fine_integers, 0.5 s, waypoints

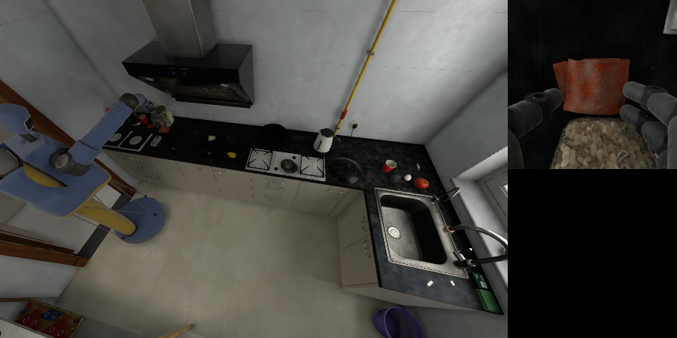R 869 55 885, 0 -1 -100, -31 95 -1, 70, tips 0 -47 176, 15 45 178, -15 46 178. Base. Camera 110 -1654 2133, 49 33 -81, 51 -86 -4
86910,5472,88532,-4990,30995,-104,6977,0,-4668,17630,1517,4546,17789,-1517,4571,17820,0,0,0

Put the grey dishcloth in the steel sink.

86694,5555,83827,-4965,30956,-74,6994,0,-4694,17632,1517,4554,17760,-1517,4557,17745,3,9,-2
